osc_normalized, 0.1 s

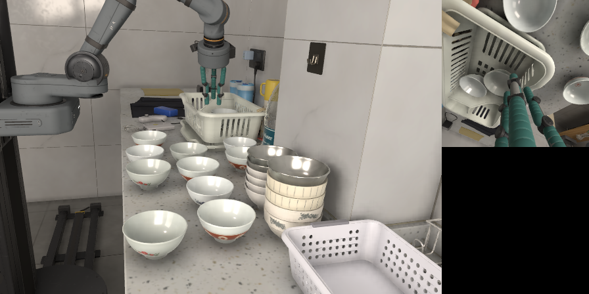R 605 -4 177, 12 36 -93, -27 -89 -37, 32. Camera 301 -1156 394, 27 91 -31, 96 -27 5

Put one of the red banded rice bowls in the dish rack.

[-0.015, -0.128, 0.007, -0.002, -0.003, -0.104, 0.50]
